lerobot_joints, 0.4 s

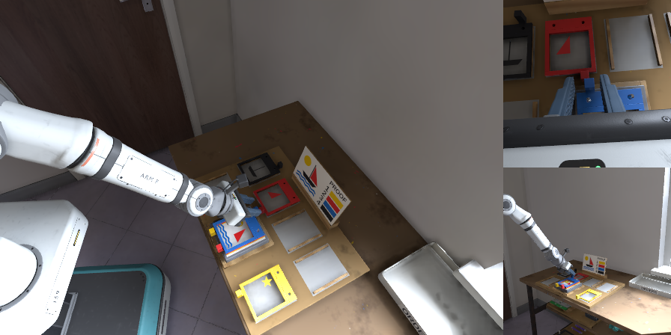R joints -12 35 113 -43 -11 34, 677 157 855, 61 26 -75, 40 -92 0, 33. Torso joints 437. Base. Camera 657 -212 1548, 3 59 -81, 100 -5 0
{"j1.pos": -11.6, "j2.pos": 34.8, "j3.pos": 112.6, "j4.pos": -43.2, "j5.pos": -11.2, "j6.pos": 33.7, "grip.pos": 30, "t1.pos": 436.7, "forward.pos": 0.0, "left.pos": 0.0, "turn_left.pos": 0.0}

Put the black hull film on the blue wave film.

{"j1.pos": -16.2, "j2.pos": 35.2, "j3.pos": 110.0, "j4.pos": -28.4, "j5.pos": -10.3, "j6.pos": 22.7, "grip.pos": 30, "t1.pos": 436.6, "forward.pos": -0.2, "left.pos": 0.0, "turn_left.pos": 0.0}
